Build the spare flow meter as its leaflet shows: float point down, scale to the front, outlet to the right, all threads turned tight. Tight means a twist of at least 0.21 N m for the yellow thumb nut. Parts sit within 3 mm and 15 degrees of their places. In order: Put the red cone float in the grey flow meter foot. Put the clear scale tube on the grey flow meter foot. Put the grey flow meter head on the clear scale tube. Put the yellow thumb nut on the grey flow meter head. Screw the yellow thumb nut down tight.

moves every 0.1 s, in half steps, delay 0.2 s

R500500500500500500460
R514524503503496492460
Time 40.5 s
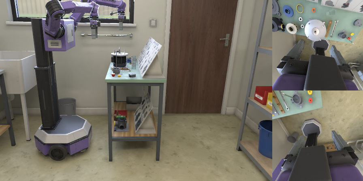C518 R421541685500600500503500400094e374490616 L465529784500600500503500400094e384467804

R534562506503492482460
R553598510506486472490
R561614513506484466500
R565616515509482465500e523564482
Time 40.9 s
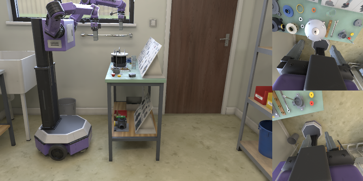C518 R426549686508600502507501400048e376494615 L465529784500600500503500400094e384467804

R563616515509482463500e521564484
R563614515509482463500e521564487
R561614514509482463500e521556493
R561614514509484463500e524554500
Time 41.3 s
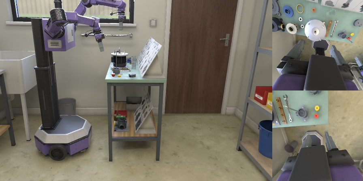C518 R437569688528596508518503402048e380504612 L465529784500600500503500400094e384467804

R563612515509484463500e528554504
R563612517507484462500e533558508
R563610517507482464500
R553600514506482466500
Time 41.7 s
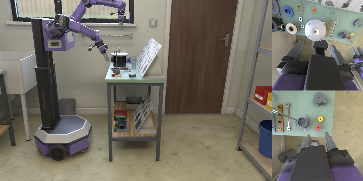C518 R450592691548586516529502404048e385513613 L465529784500600500503500400094e384467804

R543584511508486473500
R527558508505490480500
hold
hold
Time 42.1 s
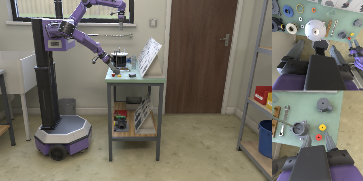C518 R457605693558578523536500407048e390522615 L465529784500600500503500400094e384467804

hold
hold
R500506500
R500528500
R500548502
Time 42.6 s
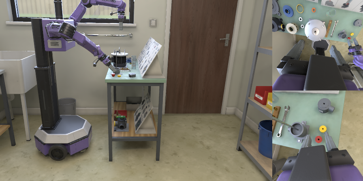C518 R457606693560577524537500407048e391523615 L465529784500600500503500400094e384467804

R498546502
hold
hold
hold
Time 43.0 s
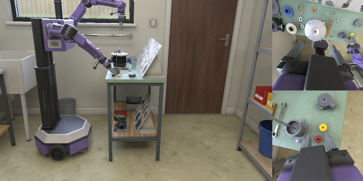C518 R457613694559577524537500407048e393526617 L465529784500600500503500400094e384467804

hold
hold
R502500500500500500460
R500500500500500500460
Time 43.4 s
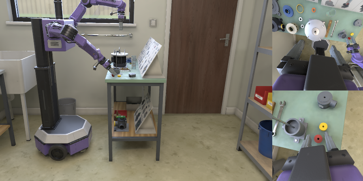C518 R457613694560577524537500407048e393526617 L465529784500600500503500400094e384467804

R500500500500500500460
R500500500500500500490
R500476504500500500490
R499434510500500500490
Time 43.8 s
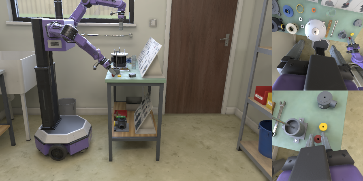C518 R457613694560577524537500407027e393526617 L465529784500600500503500400094e384467804

R501394518
R500376522
R502372524
R504372526e486448497
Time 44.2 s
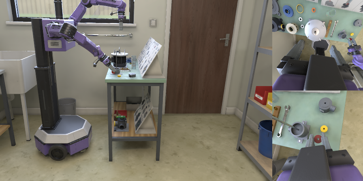C518 R457601695560577524537500407027e391520615 L465529784500600500503500400094e384467804

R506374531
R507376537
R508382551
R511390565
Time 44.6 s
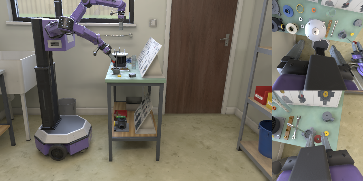C518 R458579700560577524537500407027e389510616 L465529784500600500503500400094e384467804

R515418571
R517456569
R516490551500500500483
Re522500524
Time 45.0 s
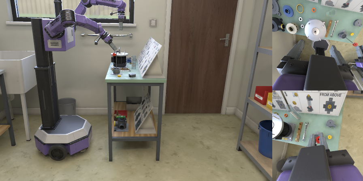C518 R460562711559577523537500407017e394500625 L465529784500600500503500400094e384467804

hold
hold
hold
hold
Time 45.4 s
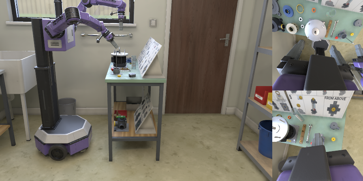C518 R462561716559577523537500407000e397500628 L465529784500600500503500400094e384467804

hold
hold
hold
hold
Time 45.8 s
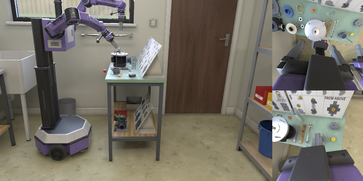C518 R462561716559577523537500407000e397500628 L465529784500600500503500400094e384467804

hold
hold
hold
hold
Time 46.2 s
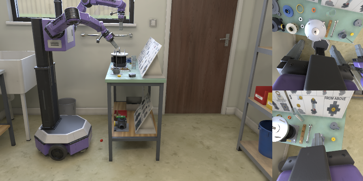C518 R462561716559577524537500407000e397500628 L465529784500600500503500400094e384467804

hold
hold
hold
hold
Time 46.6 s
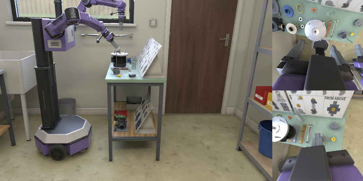C518 R462561716559577524537500407000e397500628 L465529784500600500503500400094e384467804

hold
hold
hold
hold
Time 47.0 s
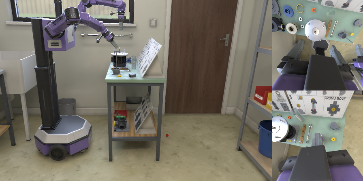C518 R462561716559577524537500407000e397500628 L465529784500600500503500400094e384467804

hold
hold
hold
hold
